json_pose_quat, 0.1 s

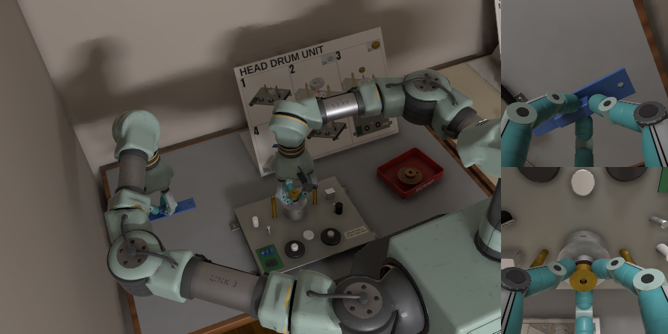R 484 128 93, 0 0 -100, 55 84 -1, 19, tips 0 -18 147, 14 8 146, -16 9 147. L 540 433 148, 0 0 -100, 5 100 0, 12, tips 0 13 145, 12 -7 145, -12 -8 146. Base. Camera -284 462 1066, 66 -20 -72, -38 -92 -9
{"right": {"position": [0.484, 0.128, 0.093], "rotation": [0.002, -0.287, -0.958, 0.002], "gripper": 0.019, "thumb": [0.000, -0.018, 0.147], "index": [0.014, 0.008, 0.146], "middle": [-0.016, 0.009, 0.147]}, "left": {"position": [0.540, 0.433, 0.148], "rotation": [0.001, 0.023, 1.000, 0.000], "gripper": 0.012, "thumb": [0.000, 0.013, 0.145], "index": [0.012, -0.007, 0.145], "middle": [-0.012, -0.008, 0.146]}, "base": [0.000, 0.000, 0.000]}

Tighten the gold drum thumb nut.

{"right": {"position": [0.485, 0.128, 0.094], "rotation": [0.002, -0.286, -0.958, 0.002], "gripper": 0.005, "thumb": [0.000, -0.013, 0.145], "index": [0.007, 0.006, 0.143], "middle": [-0.009, 0.003, 0.144]}, "left": {"gripper": 0.000, "thumb": [0.000, 0.005, 0.141], "index": [-0.004, -0.001, 0.136], "middle": [0.005, -0.001, 0.136]}}
